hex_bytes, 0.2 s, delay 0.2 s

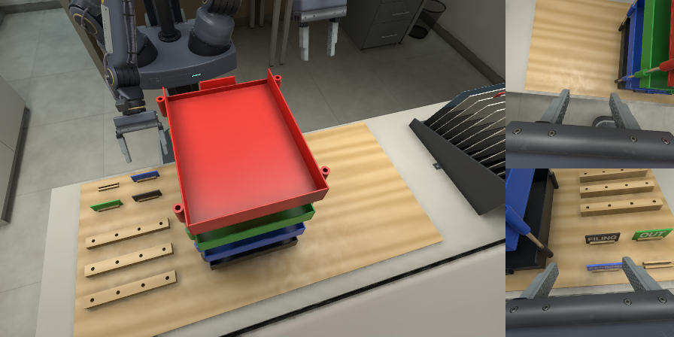R -295 647 443, 20 71 -68, -96 0 -29, 96. L 171 397 583, 13 91 -40, -95 0 -30, 60. Base. Camera 749, 2 85 52, 100 -3 0

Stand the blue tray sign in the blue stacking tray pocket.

79D85A8E8800800800202800800800800800800756800800800
